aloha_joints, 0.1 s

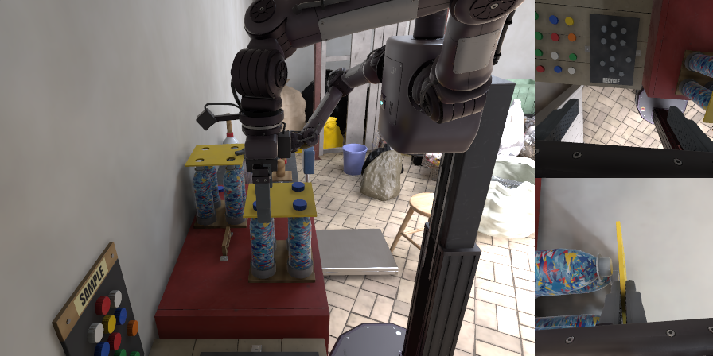R joints 47 64 -95 104 40 -1 -27, 576 -170 1149, 86 51 -1, 1 0 100, 5. L joints -17 135 11 97 -72 41 116, 455 427 1309, 0 0 -100, 0 -100 0, 110. Torso joints 929. Base. Camera 423 964 1602, 5 -90 -43, -100 -3 -4
[-0.302, 2.363, 0.200, 1.689, -1.249, 0.716, 2.018, 1.00, 0.821, 1.114, -1.657, 1.823, 0.704, -0.009, -0.478, 0.04, 0.929, 0.000, 0.000, 0.000]

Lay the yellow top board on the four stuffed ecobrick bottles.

[-0.302, 2.362, 0.200, 1.689, -1.248, 0.716, 2.018, 1.00, 0.812, 1.098, -1.655, 1.803, 0.722, -0.006, -0.484, 0.00, 0.929, 0.000, 0.000, 0.000]
